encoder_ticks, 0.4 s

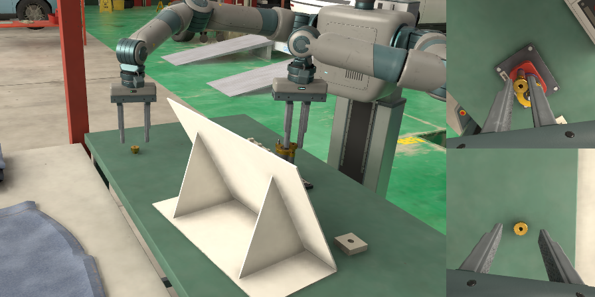R joints 101 24 -125 51 -62 74 -37, 791 -303 49, 0 0 -100, 84 -55 0, 60. L joints 91 32 -82 99 -88 98 113, 615 143 128, 0 0 -100, 71 -70 0, 23. Torso joints 655. Camera 1553 751 564, -68 -62 -39, -69 73 5
3199,2319,627,2629,1341,2889,1631,60,3081,2410,1116,3173,1045,3166,3333,23,655

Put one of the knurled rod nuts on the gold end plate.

3200,2319,628,2628,1341,2890,1630,60,3073,2409,1127,3174,1039,3171,2699,10,655
